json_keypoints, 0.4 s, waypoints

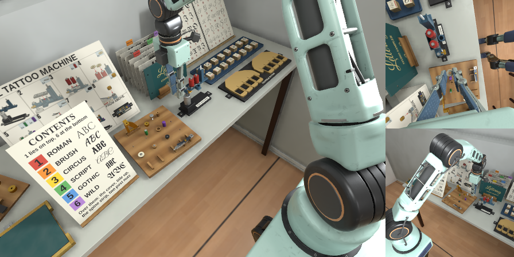R 568 -117 151, 0 1 -100, -100 1 0, 19. Base. Camera 78 279 682, 48 -44 -76, -72 -69 -5
{"arm": {"points": [568.5, -117.5, 270.8, 587.4, -116.9, 150.7, 548.7, -116.6, 150.9]}, "base": [0.0, 0.0, 0.000]}

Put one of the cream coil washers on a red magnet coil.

{"arm": {"points": [583.3, -189.1, 290.8, 593.1, -188.9, 170.8, 573.1, -188.7, 170.9]}, "base": [-0.1, 0.0, 0.000]}
